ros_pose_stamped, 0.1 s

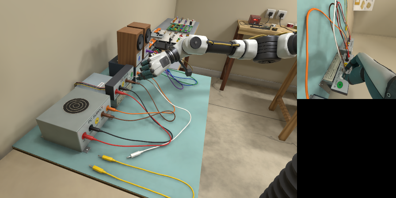R 564 -550 93, 73 -39 -56, 52 85 7, 0, tips 13 37 124, 16 57 126, 7 45 63, -10 43 56, -22 41 51. Base. Camera 700 103 464, -21 -78 -59, -97 22 6
pose: {position: {x: 0.5644, y: -0.5502, z: 0.0929}, orientation: {x: 0.253, y: 0.847, z: -0.096, w: 0.457}}
gripper: {position: 0.0000}
thumb: {thumb_x: 0.0127, thumb_y: 0.0367, thumb_z: 0.1245}
index: {index_x: 0.0161, index_y: 0.0567, index_z: 0.1258}
middle: {middle_x: 0.0065, middle_y: 0.0449, middle_z: 0.0632}
ring: {ring_x: -0.0103, ring_y: 0.0429, ring_z: 0.0562}
little: {little_x: -0.0216, little_y: 0.0414, little_z: 0.0512}
base: {forward: 0.0000, left: 0.0000, turn_left: 0.000}

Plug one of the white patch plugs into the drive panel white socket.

pose: {position: {x: 0.5727, y: -0.5560, z: 0.0838}, orientation: {x: 0.256, y: 0.845, z: -0.098, w: 0.459}}
gripper: {position: 0.0002}
thumb: {thumb_x: 0.0147, thumb_y: 0.0477, thumb_z: 0.1214}
index: {index_x: 0.0171, index_y: 0.0467, index_z: 0.1228}
middle: {middle_x: 0.0065, middle_y: 0.0449, middle_z: 0.0631}
ring: {ring_x: -0.0105, ring_y: 0.0431, ring_z: 0.0564}
little: {little_x: -0.0212, little_y: 0.0415, little_z: 0.0521}
base: {forward: 0.0000, left: 0.0002, turn_left: 0.000}
